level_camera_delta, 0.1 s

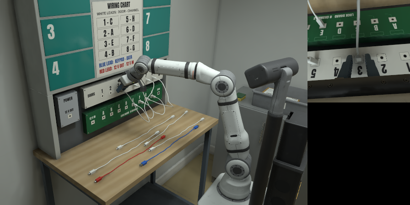R -157 537 1362, -52 73 44, -64 1 -77, 28. Base. Camera 774, 1 41 91, 100 -2 0

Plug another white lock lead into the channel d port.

R505490494500500500500 B500500500
